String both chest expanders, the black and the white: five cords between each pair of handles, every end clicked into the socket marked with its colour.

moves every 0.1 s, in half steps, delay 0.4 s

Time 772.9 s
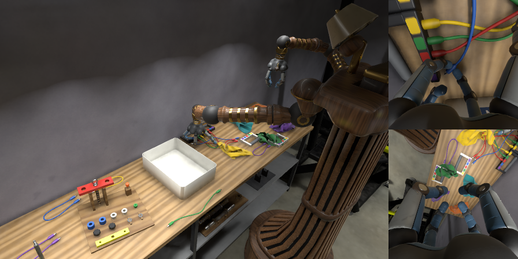C532 R644664673500600500459500591044t500468678i531500679m500531678r468500679e742610705 L516782654500600499600500490163t500648655i517500679m500466632r490500676e533667561

L502494500
hold
hold
hold
hold
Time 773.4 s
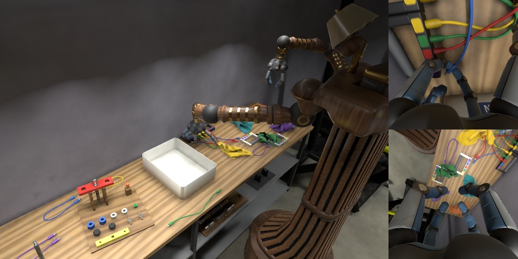C532 R644664673500600500459500591044t500468678i531500679m500531678r468500679e742610705 L516778654500600499600500490163t500648655i517500679m500466632r490500676e532665560

hold
L504498497504506499500
L504496497508514497500e497502492
L504496497510522497500
L504494497511526494500
L506496499511526494500
L506496497511526494500
L506496499513528494500
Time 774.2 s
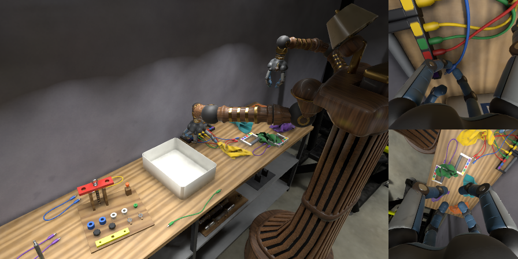C532 R644664673500600500459500591044t500468678i531500679m500531678r468500679e742610705 L517777654502600503598499480163t500648655i517500679m500466632r490500676e531664557

L506496499513528494500
L506496497513528494500e500514488
L504494499511528494500
L504496499511526494500
L506496499513526494500
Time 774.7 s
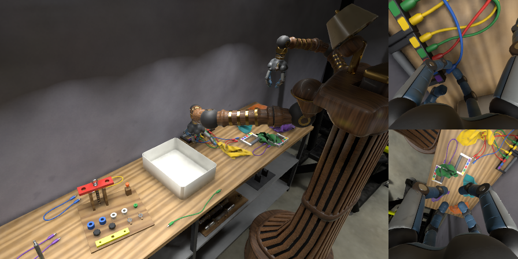C532 R644664673500600500459500591044t500468678i531500679m500531678r468500679e742610705 L518777655509599512590497457163t500648655i517500679m500466632r490500676e530667551

L506496497512522496500
L504496497508516497500
L504498499504508497500
hold
hold
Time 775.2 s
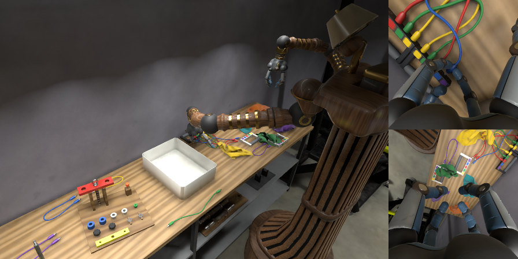C532 R644664673500600500459500591044t500468678i531500679m500531678r468500679e742610705 L519776655518596520576499435163t500648655i517500679m500466632r490500676e530671545

hold
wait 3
L502504502502500500500
L501514504504500497500
L499520504505498495500
L497520507505496495500
